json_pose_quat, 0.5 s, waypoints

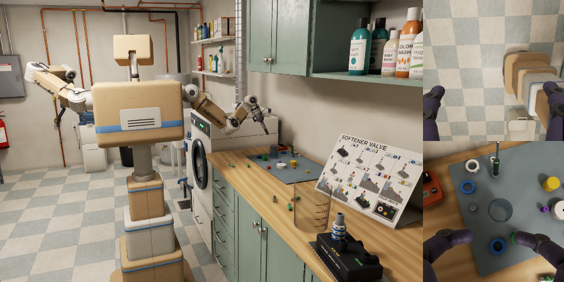R 99 -788 165, -15 -42 -89, -94 35 0, 49, tips 0 -33 131, 0 32 131. L 365 367 276, 0 0 -100, 0 -100 0, 126, tips 0 75 146, 0 -74 147. Base. Camera -1649 121 642, 92 -28 -26, -30 -95 -2
{"right": {"position": [0.099, -0.788, 0.165], "rotation": [0.188, 0.556, -0.799, 0.132], "gripper": 0.049, "thumb": [0.000, -0.033, 0.131], "index": [0.000, 0.032, 0.131]}, "left": {"position": [0.365, 0.367, 0.276], "rotation": [0.000, -1.000, 0.000, 0.001], "gripper": 0.126, "thumb": [0.000, 0.075, 0.146], "index": [0.000, -0.074, 0.147]}, "base": [0.000, 0.000, 0.000]}

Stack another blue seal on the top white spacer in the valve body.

{"right": {"position": [0.099, -0.740, 0.039], "rotation": [0.055, 0.442, -0.895, 0.025], "index": [0.000, 0.032, 0.132]}}
